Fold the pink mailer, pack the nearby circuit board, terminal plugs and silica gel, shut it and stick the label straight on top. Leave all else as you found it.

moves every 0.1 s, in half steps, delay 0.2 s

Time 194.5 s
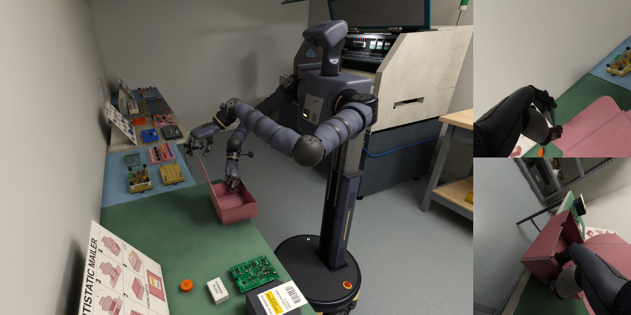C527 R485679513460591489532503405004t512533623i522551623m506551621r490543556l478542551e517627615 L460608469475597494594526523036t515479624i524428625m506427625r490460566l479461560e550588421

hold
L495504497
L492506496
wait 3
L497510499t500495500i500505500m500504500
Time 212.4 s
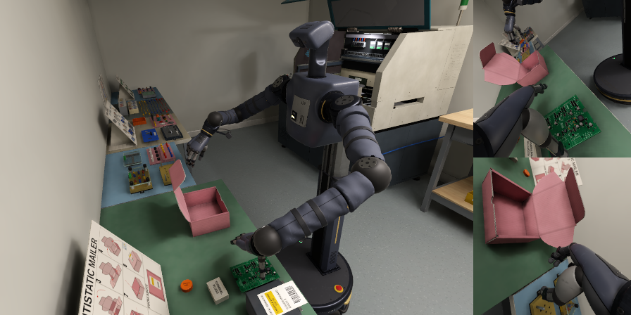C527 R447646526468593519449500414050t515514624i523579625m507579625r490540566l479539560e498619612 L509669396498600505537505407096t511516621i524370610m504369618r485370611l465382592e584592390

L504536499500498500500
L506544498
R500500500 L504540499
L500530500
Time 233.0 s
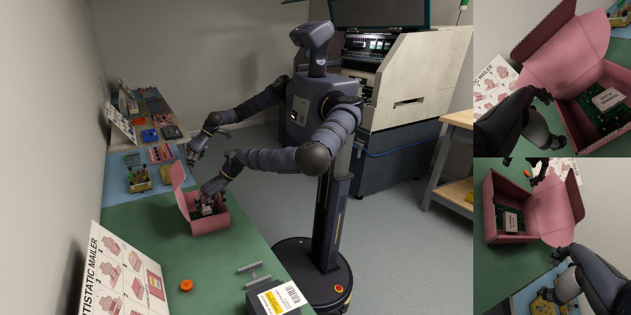C527 R447646525468593519449500414050t515514624i523579625m507579625r490540566l479539560e498618612 L473656447495600499596505528073t515497624i524409625m507410625r490460566l478461559e556583398

L504500402499506498500
L483504401500506500500
L466508400500506500500e509486495
Re498496501 L457512400500506500500
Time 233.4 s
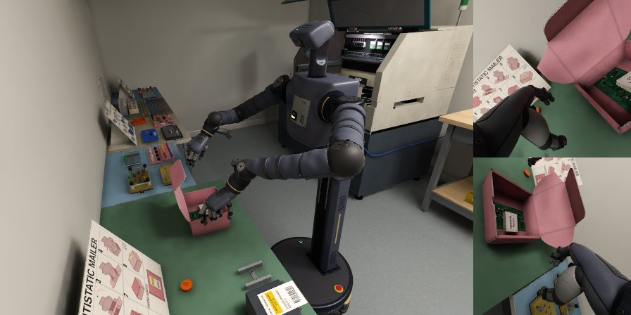C527 R447646525467593519449500414050t515514624i523579625m507579625r490540566l479539560e498618612 L477655425495600499597505524073t515497624i524409625m507410625r490460566l478461559e569581393

L454510401500506500500e477496507
Re501494502 L455514405498506501500e472506511
L455524412498506501500
L452532429
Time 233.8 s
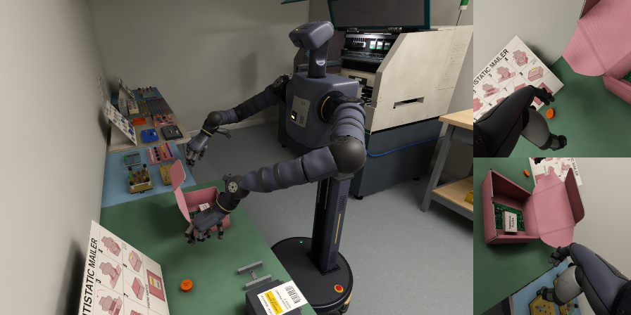C527 R447646526468593519449500414050t515514624i523579625m507579625r490540566l479539560e497619612 L467658403495600500598505519073t515497624i524409625m507410625r490460566l478461559e565579394

L453552452498502501500
L458556474498502501500
L472548490
L485530499
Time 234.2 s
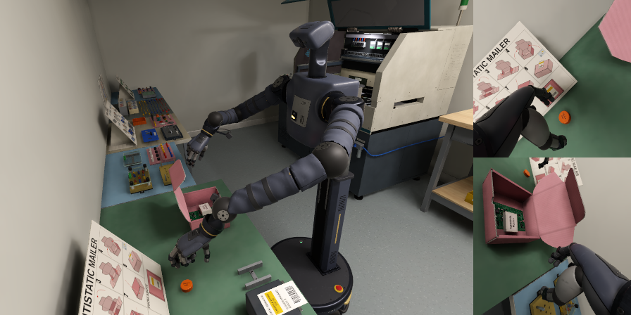C527 R447646525468593519449500414050t515514624i523579625m507579625r490540566l479539560e497618612 L457667389495600499599505516073t515497624i524409625m507410625r490460566l478461559e554588400

L496512499
L500502500
hold
hold
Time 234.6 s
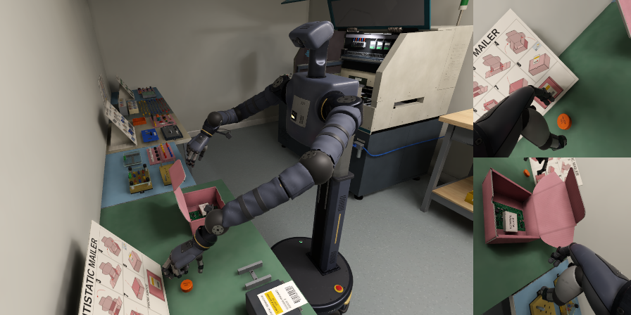C527 R447646525468593519449500414050t515514624i523579625m507579625r490540566l479539560e497618612 L454672388495600499599505516073t515497624i524409625m507410625r490460566l478461559e552592403

hold
hold
L500498500
hold
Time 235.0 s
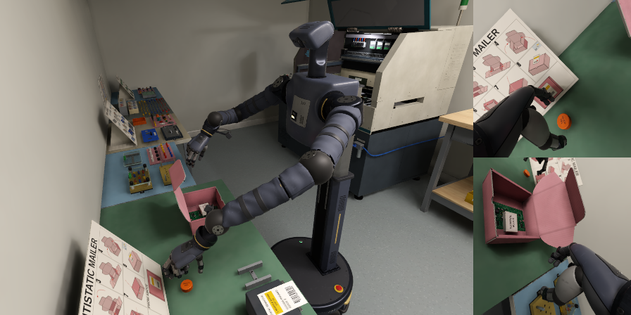C527 R446646525468593519449500414050t515514624i523579625m507579625r490540566l479539560e497618612 L454672388495600499599505516073t515497624i524409625m507410625r490460566l478461559e552592403

hold
hold
L498512501t500494500i500505500m500505500
L498526501
L500540500t500494500i500505500m500505500
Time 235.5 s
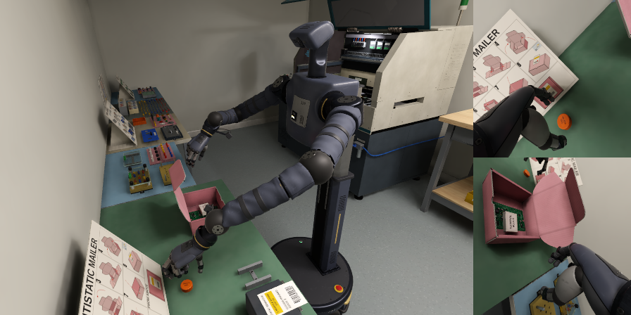C527 R447646525468593519449500414050t515514624i523579625m507579625r490540566l479539560e497618612 L454672388495600499599505516073t515497624i524410625m507410625r490460566l478461559e551592403

L499546498t500494500i500505500m500505500
L498544501t500495500i500505500m500505500
L500534500t500495500i500505500m500505500
L500520500t500496500i500505500m500505500
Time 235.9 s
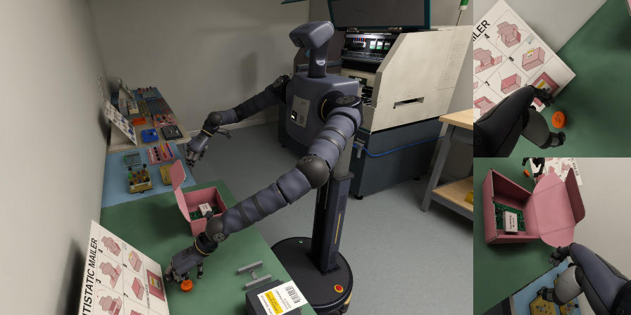C527 R447646525468593519449500414050t515514624i523579625m507579625r490540566l479539560e497618612 L454681388495600499599505516058t515489624i524417625m507417625r490460566l478461559e549599407

Lt500496500i500505500m500505500
L500500500t500496500i500505500m500505500
Lt500496500i500505500m500505500
Lt500496500i500505500m500505500
